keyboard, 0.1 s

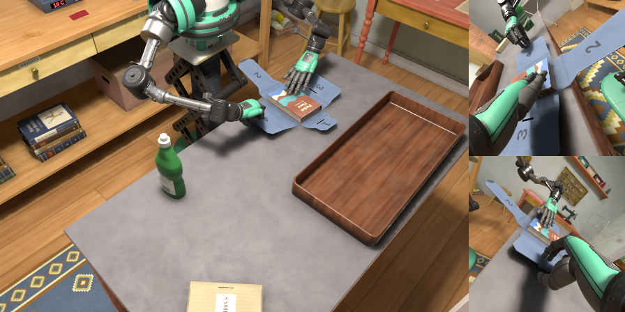R 68 968 1057, 26 94 23, 72 -35 60, 31, tips 15 24 124, 23 69 126, 6 71 125, -10 40 66, -21 39 59. L 269 996 1312, 0 100 0, 57 0 82, 30, tips 55 -104 75, 27 -143 97, 4 -153 101, -17 -144 98, -40 -123 85. Base. Camera 1967, 0 74 67, 100 0 0

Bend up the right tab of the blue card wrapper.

R> f1 x8 index 0 -2 0 middle 0 -1 0 L> f1
